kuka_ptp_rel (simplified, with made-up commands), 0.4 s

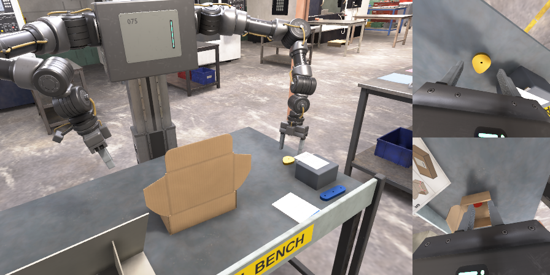R joints 87 51 -103 125 -64 -6 68, 407 -251 252, -1 26 -97, -100 -4 0, 30. L joints 63 70 -116 94 -33 -4 42, 358 499 57, 7 -16 -98, 92 39 0, 76. Torso joints 916. Base. Camera 1191 -258 680, -82 35 -45, 41 91 -5

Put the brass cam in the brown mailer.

L: PTP_REL {A1 -4.75, A2 -3.93, A3 0.48, A4 -4.59, A5 4.20, A6 0.06, A7 2.27}
